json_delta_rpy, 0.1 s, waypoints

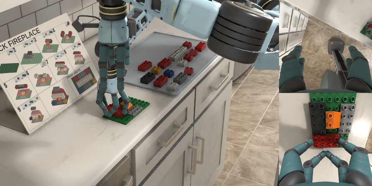R 529 -76 946, 0 1 -100, -89 45 0, 57, tips 18 -35 130, 19 38 131, -19 5 131, -19 -5 131. L 452 291 1274, 0 0 -100, 0 -100 0, 112, tips 19 66 131, 19 -66 131, -19 -66 131, -19 66 131. Base. Camera 315 1206 1726, 8 -87 -48, -100 -8 -1

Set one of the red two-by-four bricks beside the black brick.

{"right": {"position": {"x": 3.3, "y": -0.6, "z": -0.7}, "rotation": {"roll": -0.4, "pitch": 0.0, "yaw": 0.4}, "grip": 0.38, "thumb": {"thumb_x": 0.2, "thumb_y": 28.6, "thumb_z": -7.8}, "index": {"index_x": 0.0, "index_y": -45.0, "index_z": -16.0}, "middle": {"middle_x": 0.0, "middle_y": -36.7, "middle_z": -28.3}, "ring": {"ring_x": 0.0, "ring_y": 36.9, "ring_z": -29.1}}, "left": {"position": {"x": 0.1, "y": 0.5, "z": -0.1}, "rotation": {"roll": 0.0, "pitch": -0.1, "yaw": 0.0}}, "base": {"forward": 0.3, "left": 0.8, "turn_left": 0.0}}
